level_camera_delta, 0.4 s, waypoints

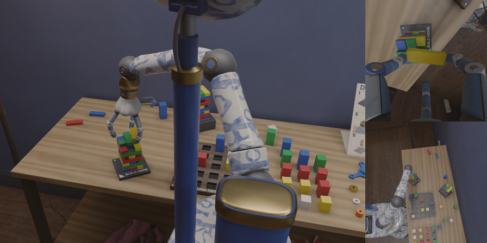R -196 727 1052, -11 99 -4, -18 -6 -98, 83, tips 0 -51 147, 44 26 147, -40 23 147. Base. Camera 915, 0 54 84, 100 0 0

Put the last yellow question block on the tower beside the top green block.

R449509515500479500485t500502500i498497500m501500500 B500500500
